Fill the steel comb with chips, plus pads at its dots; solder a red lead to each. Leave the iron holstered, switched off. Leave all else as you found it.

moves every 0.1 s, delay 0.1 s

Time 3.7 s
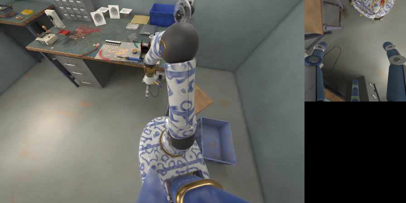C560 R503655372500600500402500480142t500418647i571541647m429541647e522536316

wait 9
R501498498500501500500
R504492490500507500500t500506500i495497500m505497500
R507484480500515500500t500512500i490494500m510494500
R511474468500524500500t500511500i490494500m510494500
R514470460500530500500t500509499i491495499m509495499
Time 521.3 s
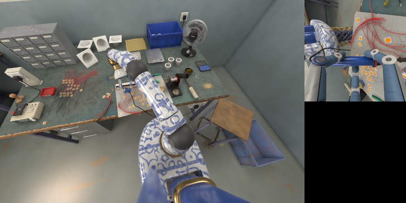C561 R455650356533571438516561578043t500464647i532515647m486508648e483585334

hold
hold
hold
hold
hold
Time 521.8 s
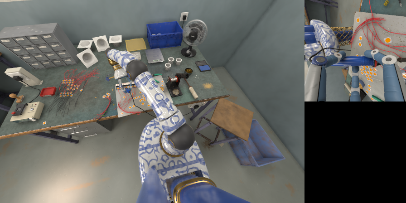C561 R455650356533571438516561578043t500464647i532515647m486508648e483585334

hold
hold
hold
hold
hold
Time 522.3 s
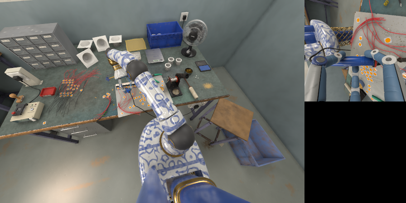C561 R455650356533571438516561578043t500464647i532515647m486508648e483585334

hold
hold
R501499501
R501500501
hold
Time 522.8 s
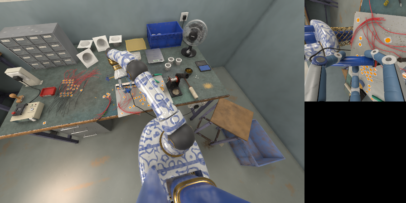C561 R455650356533571438516561578043t500464647i532515647m486509648e483585334

hold
R501500500
hold
hold
hold
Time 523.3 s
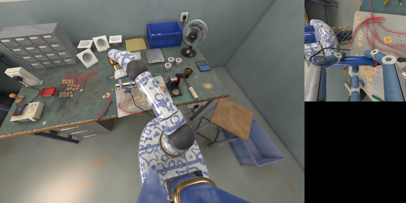C561 R455651357533571438516561578043t500464647i532515647m486508648e483585334

hold
hold
hold
hold
hold
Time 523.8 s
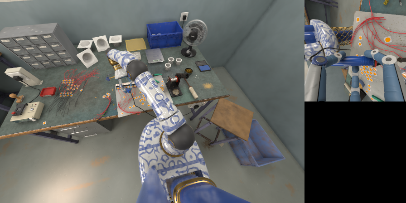C561 R455651357533571438516561578043t500464647i532515647m486508648e483585334

hold
hold
hold
hold
hold
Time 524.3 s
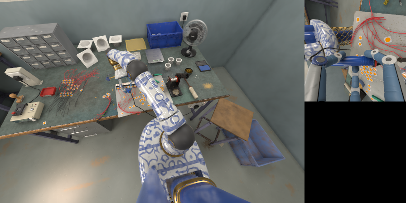C561 R455651357533571438516561578043t500464647i532515647m486508648e483585334

hold
hold
hold
hold
hold
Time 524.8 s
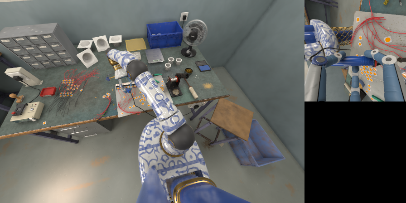C561 R455651357533571438516561578043t500464647i532515647m486508648e483585334

hold
hold
hold
hold
hold
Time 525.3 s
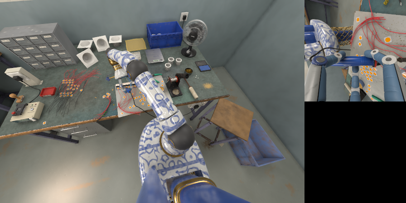C561 R455651357533571438516561578043t500464647i532515647m486508648e483585334

hold
hold
R501500501
hold
R502500501
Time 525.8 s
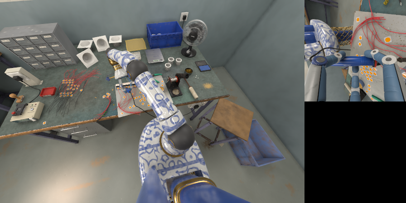C561 R455651357533571438516561578043t500464647i532515647m486508648e483585334

hold
R501499500
hold
hold
hold
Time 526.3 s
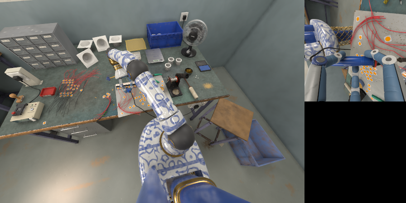C561 R456651357533571438516561578043t500464647i532515647m486509648e483585334

hold
hold
hold
hold
hold
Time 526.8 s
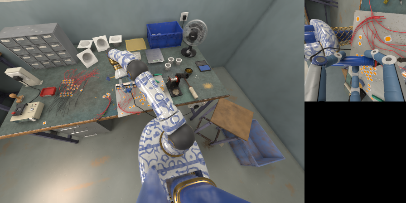C561 R456651357533571438516561578043t500464647i533515647m486509648e483585334

hold
hold
hold
hold
hold
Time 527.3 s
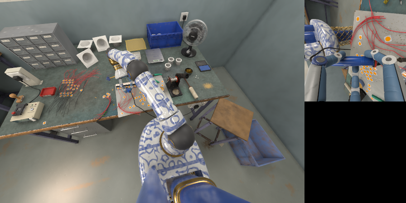C561 R456651357533571438516561578043t500464647i533515647m486509648e483585334

hold
hold
hold
hold
hold
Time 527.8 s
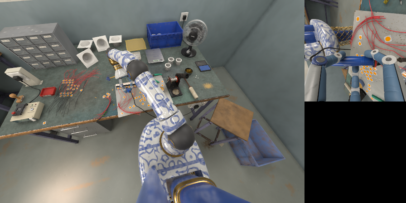C561 R456651357533571438516561578043t500464647i533515647m486509648e483585334

hold
hold
hold
hold
hold
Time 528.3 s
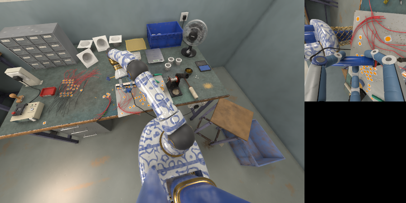C561 R456651357533571438516561578043t500464647i533515647m486509648e483585334

hold
R500500499
hold
R499499499
R500499499
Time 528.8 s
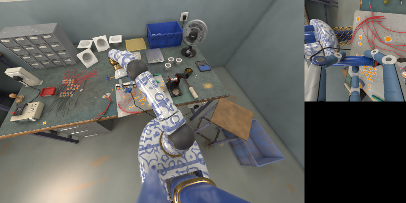C561 R456651357533571438516561578043t500464647i532515647m486509648e483585334

hold
hold
hold
hold
R500500500
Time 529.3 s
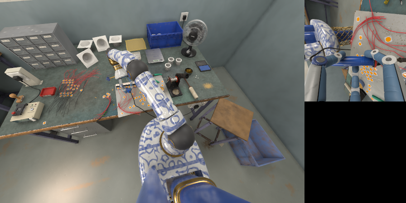C561 R456651356533571438516561578043t500464647i532515647m486509648e483584334

hold
hold
hold
hold
hold
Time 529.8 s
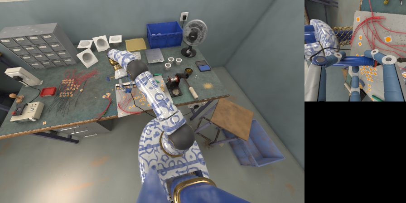C561 R456651357533571438516561578043t500464647i532515647m486509648e483584334

hold
hold
hold
hold
hold
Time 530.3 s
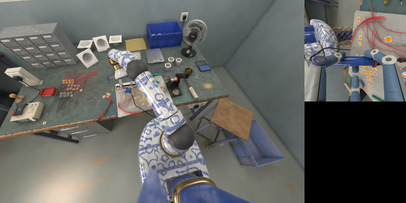C561 R456651357533571438516561578043t500464647i532515647m486509648e483584334

hold
hold
hold
hold
hold
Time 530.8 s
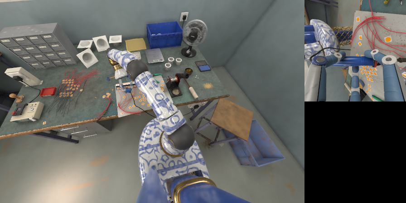C561 R456651357533571438516561578043t500464647i532515647m486509648e483584334

hold
hold
hold
hold
hold
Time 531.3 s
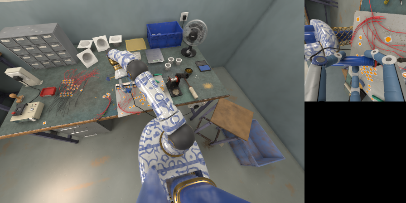C561 R456651357533571438516561578043t500464647i532515647m486509648e483584334

hold
hold
hold
hold
hold
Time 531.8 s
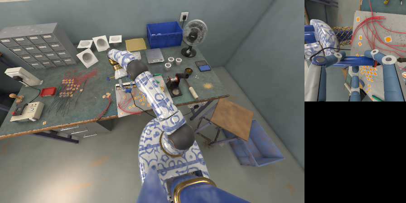C561 R456651357533571438516561578043t500464647i532515647m486509648e483584334

hold
hold
hold
R500498500
R500497500
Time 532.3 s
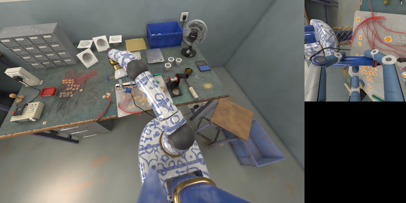C561 R456651357533571438516561578043t500464647i532515647m486509648e483584334

R501496500
R502496499
R505496498
R508498496
R507499497
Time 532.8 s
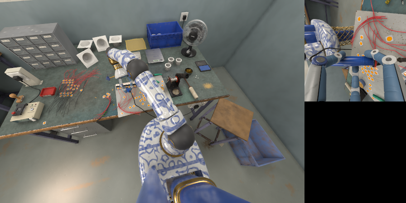C561 R456649356533571437516561578043t500464647i532515647m486509648e484583333

hold
hold
hold
hold
hold
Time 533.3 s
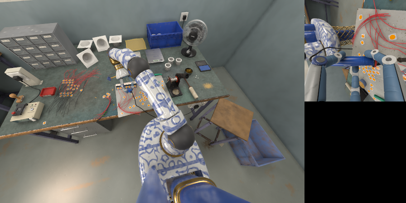C561 R458649355533571437517561578043t500464647i532515647m486509648e485580333

hold
hold
hold
R506492498
R515487496
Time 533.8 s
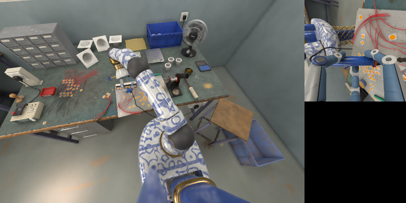C561 R458649355533571437517561578043t500464647i532515647m486509648e485580333

R531487493
R545492490
R553495489
R553497488
R553499488e529472491
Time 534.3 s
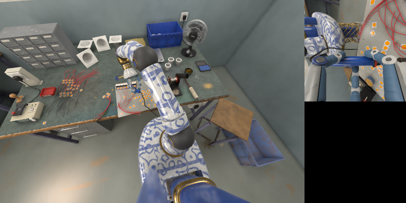C561 R472645352532571437517561578043t500464647i532515647m486509648e494565329

R553499488
R554499489
R553500488
R553500488
R553500488
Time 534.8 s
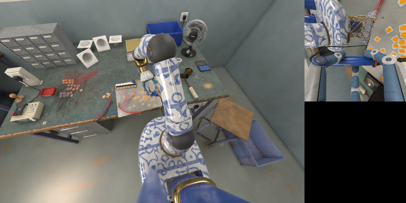C561 R500645346532571437517561578043t500464647i532515647m486509648e508552324

R553501489
R553501489
R553503489
R551505489
R543508490
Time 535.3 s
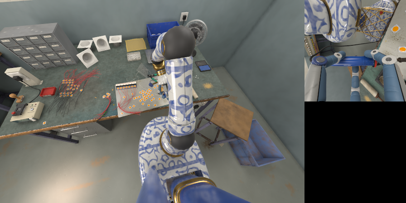C561 R530646338532571437517561577043t500464647i532515647m486509648e519545319

R531509493
R517507497
hold
hold
R500499500
